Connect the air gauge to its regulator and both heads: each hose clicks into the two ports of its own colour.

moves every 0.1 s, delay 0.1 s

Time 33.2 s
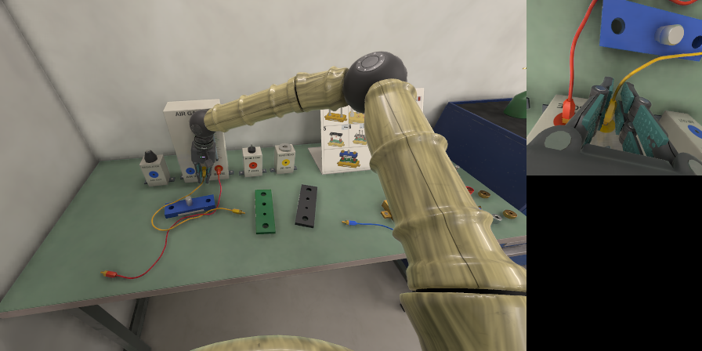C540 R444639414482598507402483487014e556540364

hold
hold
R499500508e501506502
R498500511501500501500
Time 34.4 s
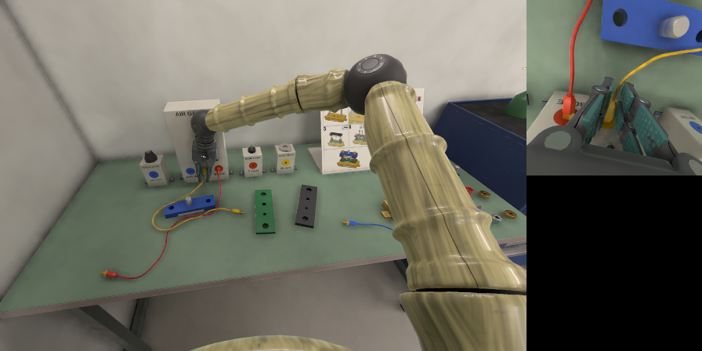C540 R444640416481598509403482487014e556541365

R498503504
R497503513501500500500
R495503521502499499500
R495503523503499499500
R498503503499499499500
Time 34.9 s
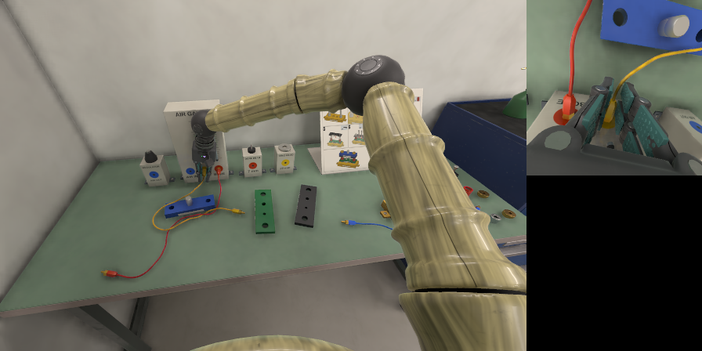C540 R443640417480598508403481487014e555541366

R499504503
hold
hold
hold
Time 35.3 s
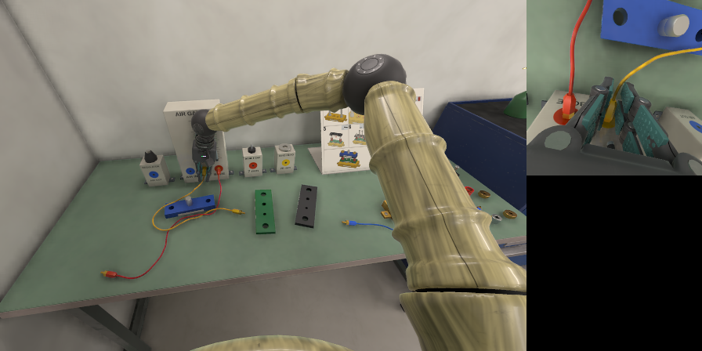C540 R443640416480598508403481487014e556541365

R498504503500500499500
R497504503500500498500
hold
hold
R498504503499499499510
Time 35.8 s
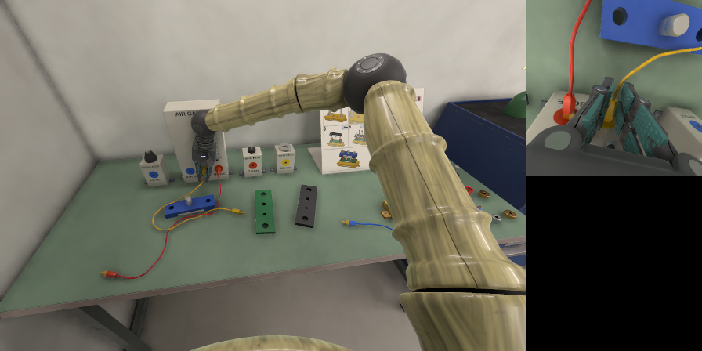C540 R443640416481598508403482487014e555540364

R498503503499499498506
hold
hold
R498502499
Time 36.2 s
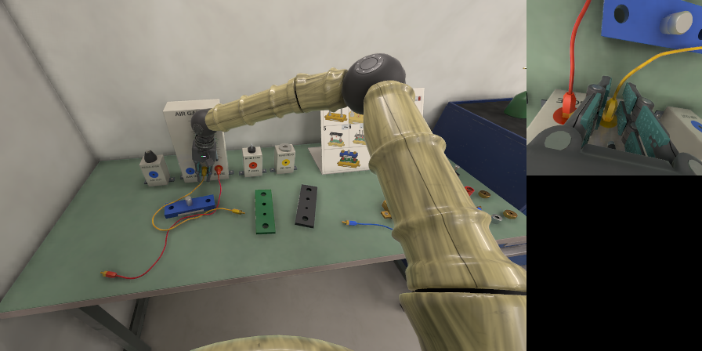C540 R443640416481598509403482487021e556540364

R498503495
R499504490
R500503486
R500502487
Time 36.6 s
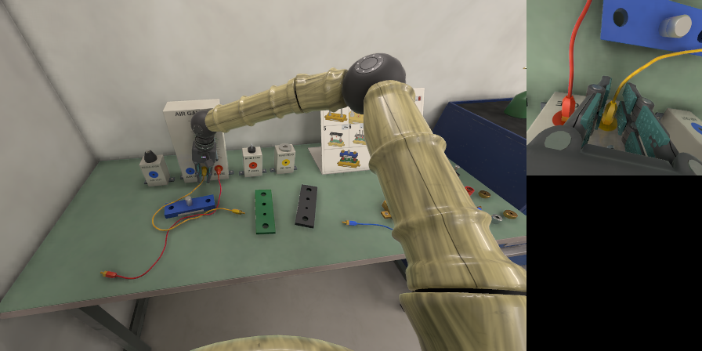C540 R443641414481598508403482487021e556540364

Re502500500
hold
R501500500500500500500
hold
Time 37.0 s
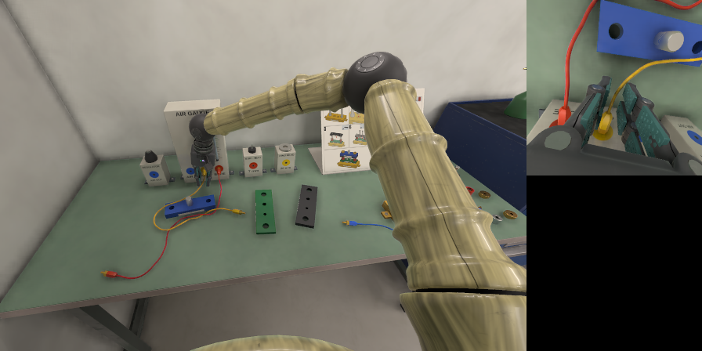C540 R444642411482598507402483486021e556540364

R499499499500500500479
hold
hold
hold
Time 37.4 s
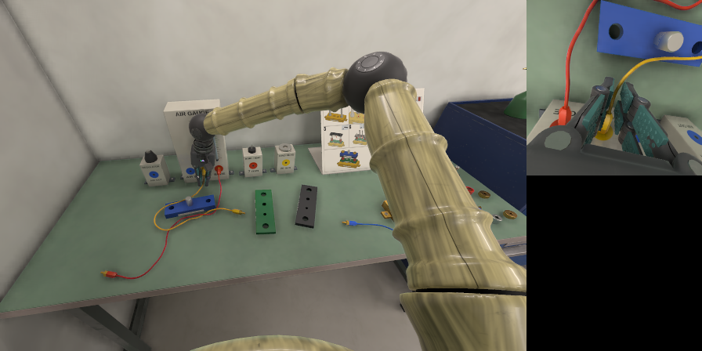C540 R444641411482598507402483486009e556539364

R499500501
R499500503
R499500506501500500500
R498500508502500501500
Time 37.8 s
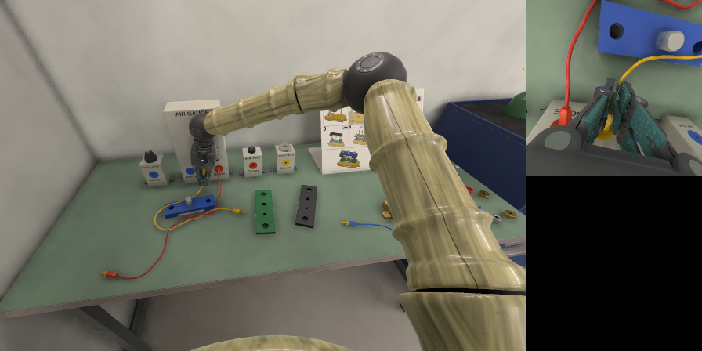C540 R444641412482598507402483486008e556540364

R498500510
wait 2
R498500511
hold
R498500512503500501500
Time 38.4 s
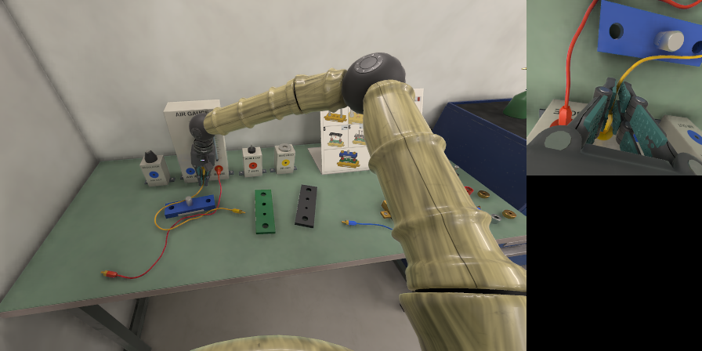C540 R443641412482598507402483486007e555540365

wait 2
R498502506502500500500
R499503502500500500500
R499504501
R499504501
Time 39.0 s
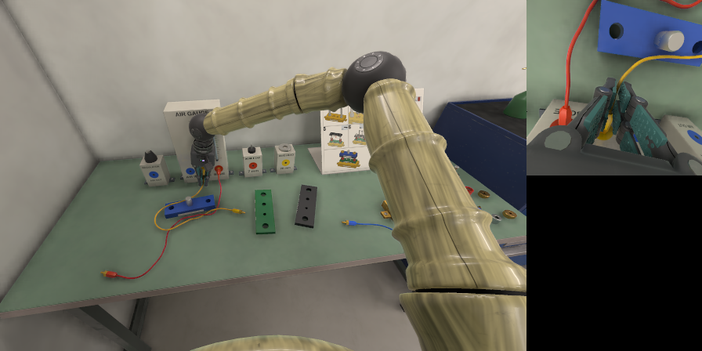C540 R443641412482598507402483486008e556539364

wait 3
R498504501500500500500
hold
hold
R498502510502500500500
R497500517503500500500e496506502
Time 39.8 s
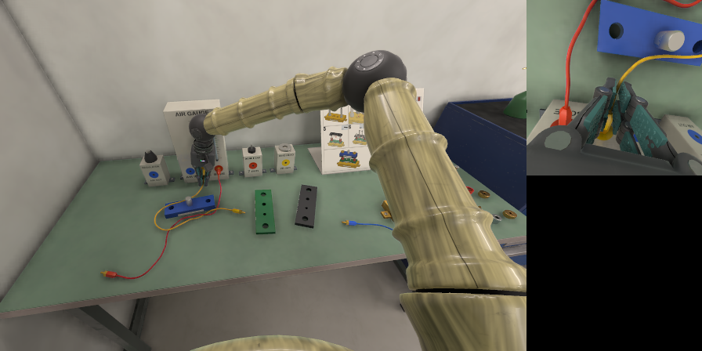C540 R443641412482598508402483487008e555539364

R497500519e498506502
hold
hold
R497501518504500502500
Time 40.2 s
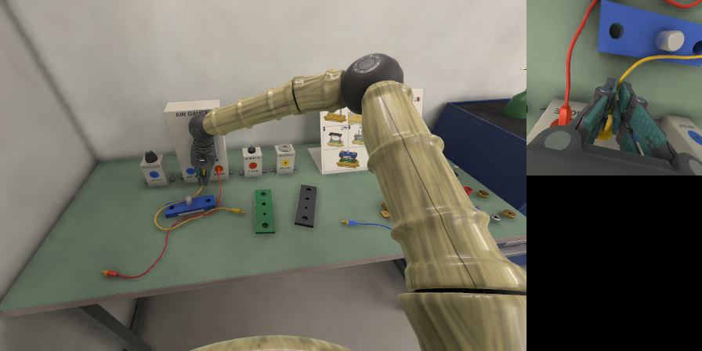C540 R443641413483598508402484486007e555540365

hold
hold
R498502510502500500500
R498504503501500500500
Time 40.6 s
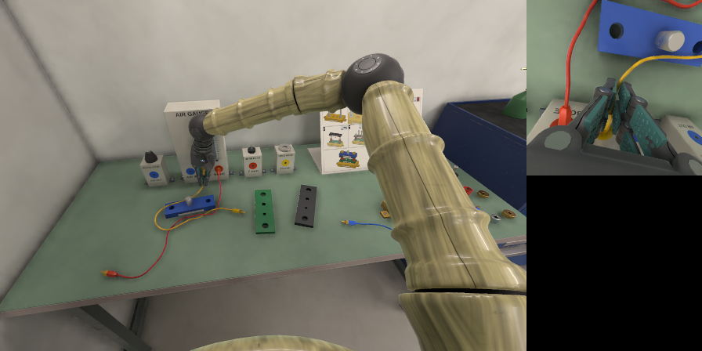C540 R443641413483598508402484486007e555540365

R498504502
R499504502
hold
hold
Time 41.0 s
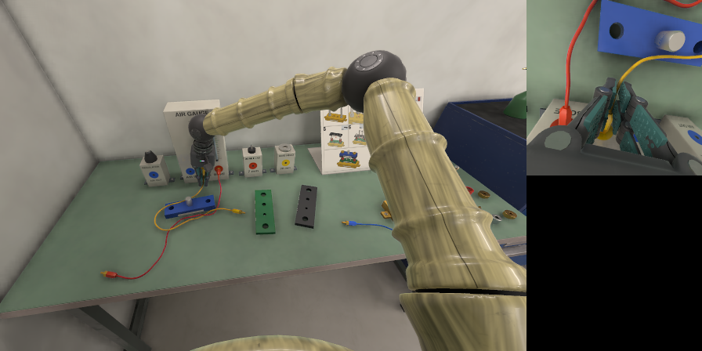C540 R443642412482598509402484486008e555539364

R498503502499499499526
hold
R498503502500500500500
hold
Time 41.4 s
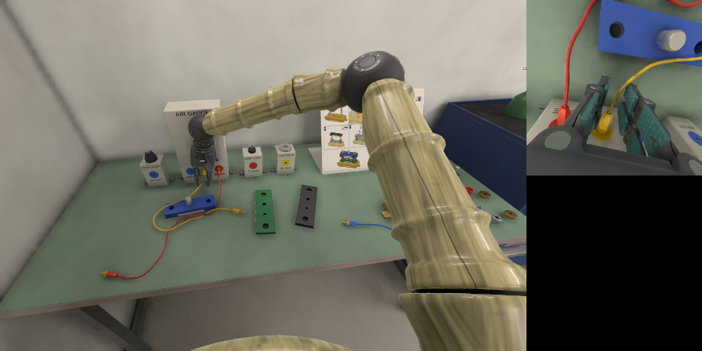C540 R443642412483598508402484486035e555539364

hold
hold
hold
hold
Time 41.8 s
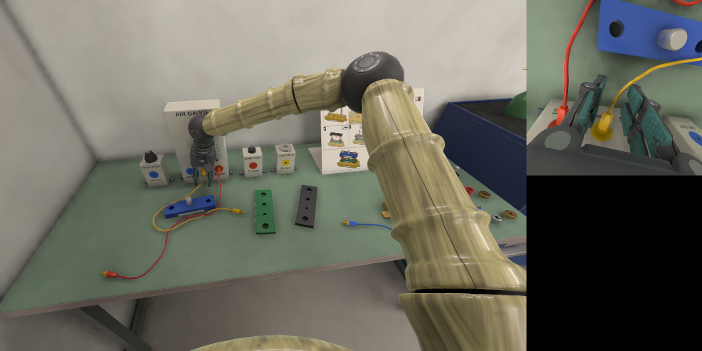C540 R443642412483598508402484486034e555539364

hold
R501495496
R502490491
R503484486500503500500e508487495
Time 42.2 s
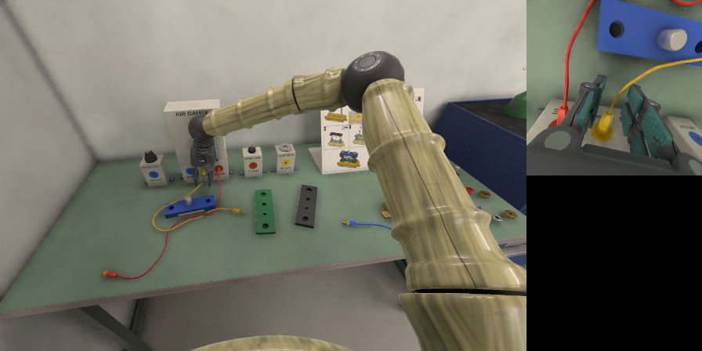C540 R444641411483598508402484486034e556537363

R505481482499507500500
R506485484498513500500
R506490489499517501500
R506494491500517500500e500482492
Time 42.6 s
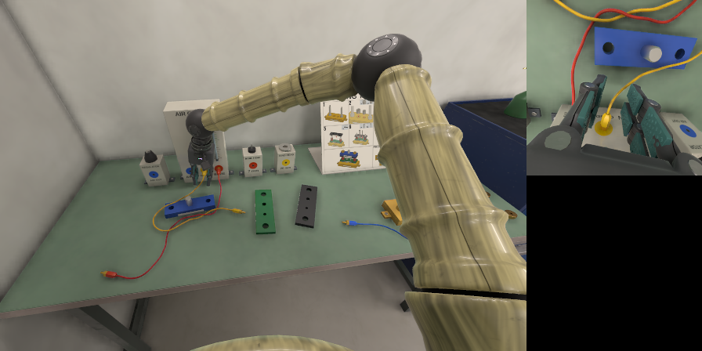C540 R446634404483598509401483501034e558528360

R507495491501517500500e498481491
R507497492502518501500e497479490
R507497492503518501500e496478489
R508499492503517502500
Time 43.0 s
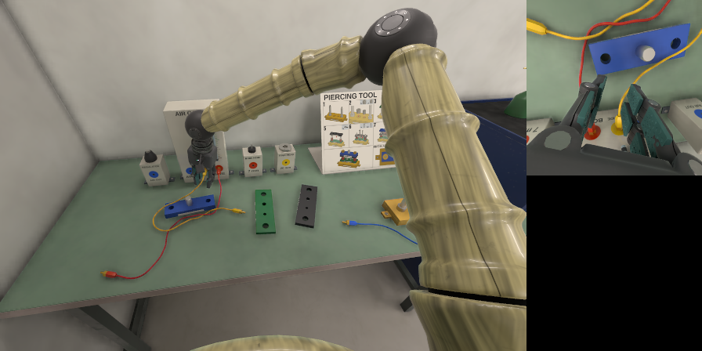C540 R449632401485598516405481527034e557519355

R508499492502517503500
R509500493501518504500
R510501493501517504500e499484490
R509502493500517504500e500487492
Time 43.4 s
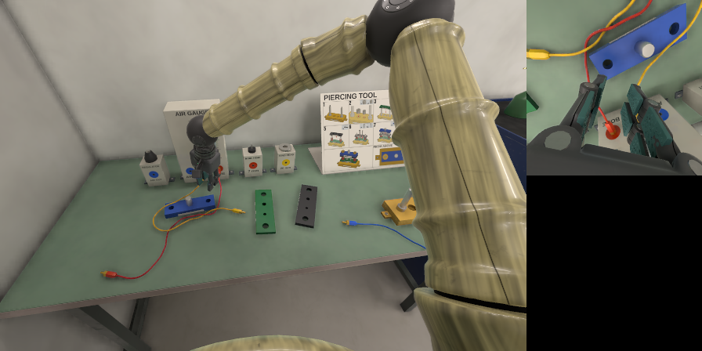C540 R452632397486596523417476550034e556511350

R509502493499517505500e500488492
R510503494498517505500e500489493
R510503493498517504500e500491494
R509503494497517503500
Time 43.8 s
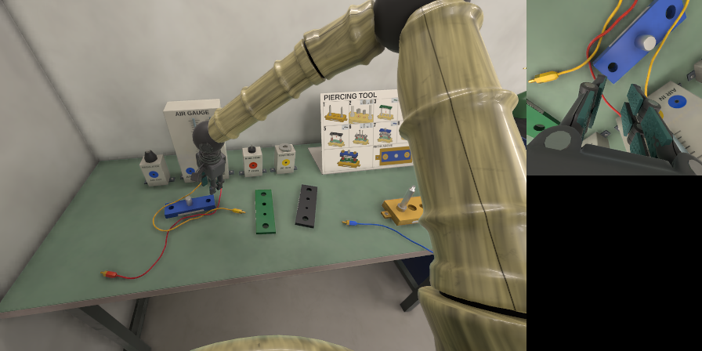C540 R456633395485596525432471568034e556507348

R509504493496517503500
R509504494496518502500
R509504494495518501500e499497498
R509504493495517501500
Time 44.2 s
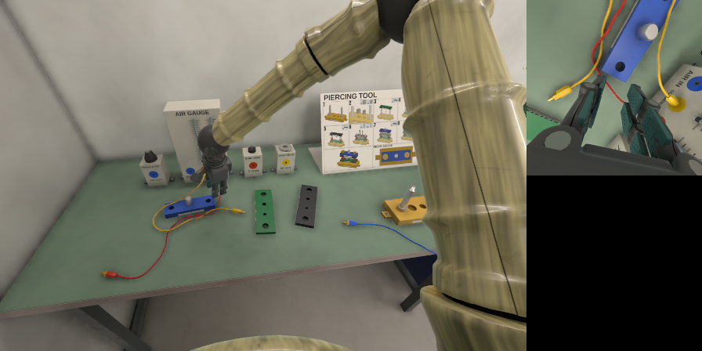C540 R460635392487596525454472584034e554504345

R509505494495517500500
R509504494494517500500
R508504493494517500500e491494495
R509505494495517499500e482487489
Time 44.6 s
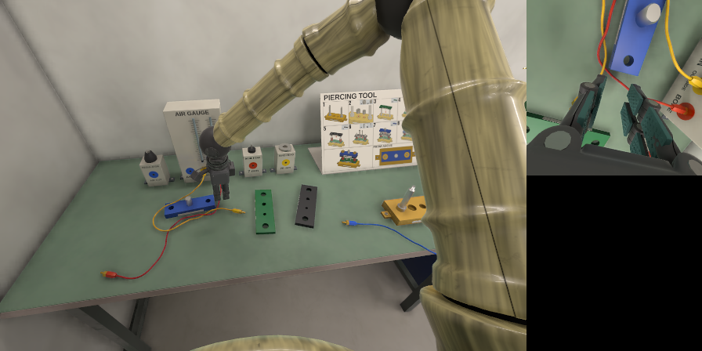C540 R465637389492598518482480596034e552502344

R509505494496517499500e477485487
R508505493497517500500e476485486
R509505494498517501500e475485484
R509505494499515501500e477487485
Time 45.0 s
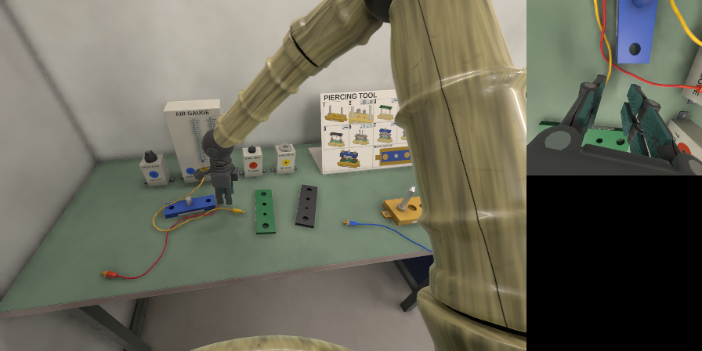C540 R469640386496599514508486599034e542495337

R508505495499512501500e480489487
R507505495499508501500e485493491
R507504496500504500500e490495493
Re495497496
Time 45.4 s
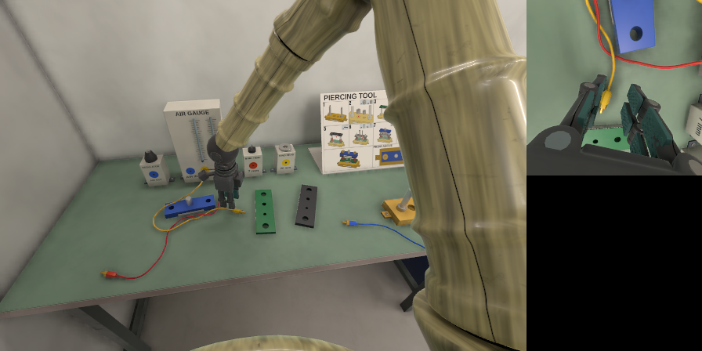C540 R472642384497599514523487596034e536492334

R501501499
hold
hold
R500503500499501499500e497503502
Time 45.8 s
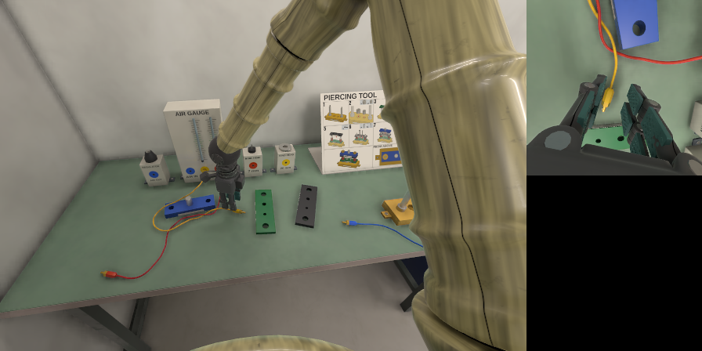C540 R473643383497599514524487596034e534491333

R499507500497501498500e494506504
R498512501493501497500e492512510
R498515501490501495500e489517513
R498517501491501495500e484517511
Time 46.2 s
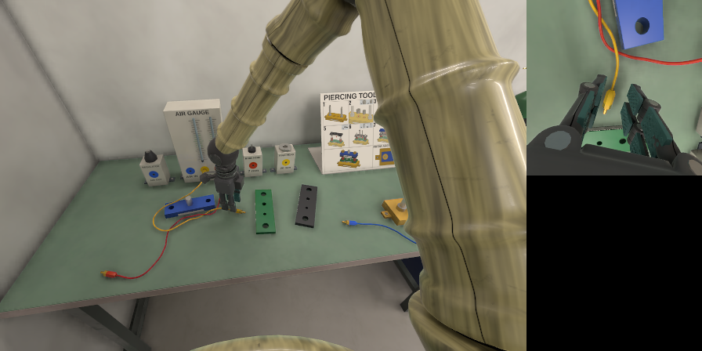C540 R473646384500600509525492596034e532494335

R499517500494501496500e482514507
R499512500e484508502
R500508500e488503499
Re493501499
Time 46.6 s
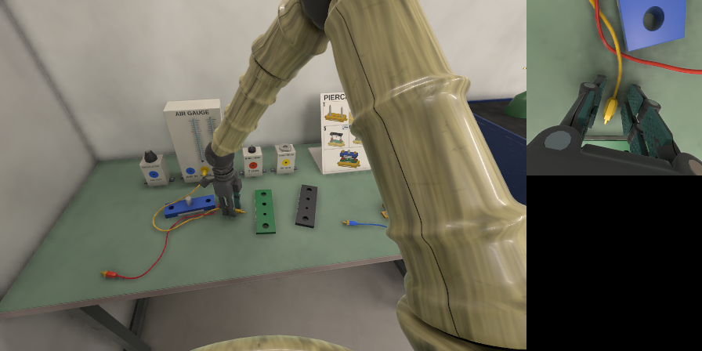C540 R472653384506600499526500597034e525500338

hold
hold
R500503500500500499490
R500503500500500499490
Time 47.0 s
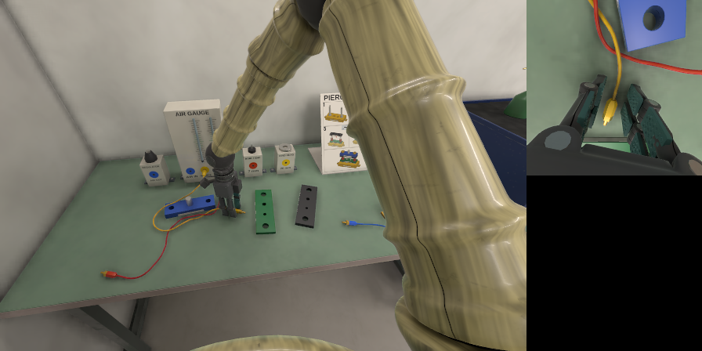C540 R472653384505600499526500597034e524500338

R500503500499500499469
hold
hold
hold
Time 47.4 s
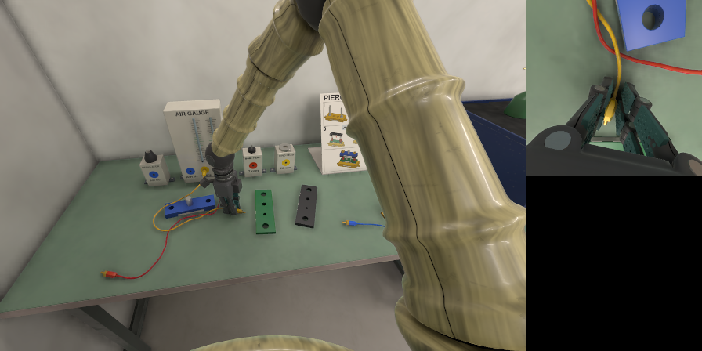C540 R472653384506600498526500596015e524500338

R500503498500499500500
hold
hold
R500496498e495496494
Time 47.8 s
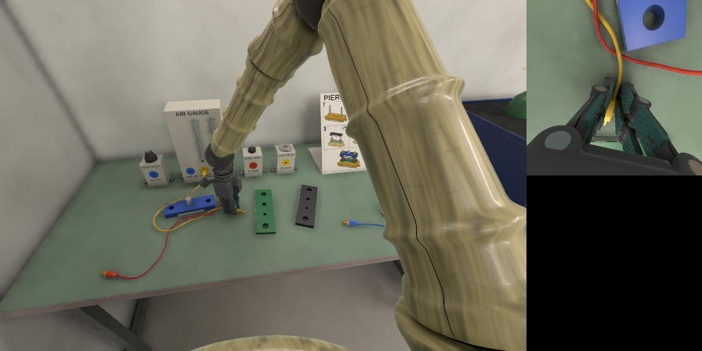C540 R472653384506600499526500597014e524500338

R500488498e492489487
R499473498e500481484
R499461496500498500500e512476482
R500452496502496501500e520471478
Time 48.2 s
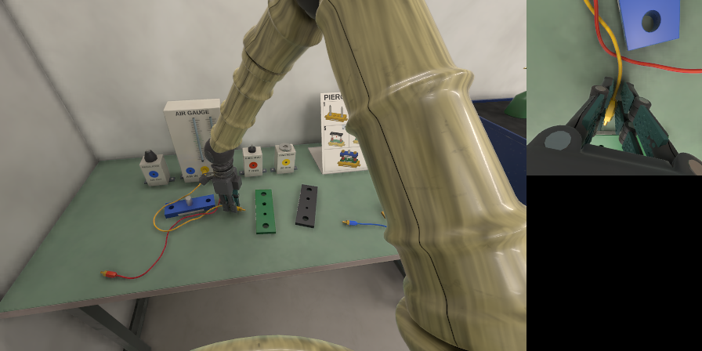C540 R472647383506600499525500597014e523495333

R500449496504494503500e525469476
R498452496507492506500
R498460497510491508500
R498465498512491509500
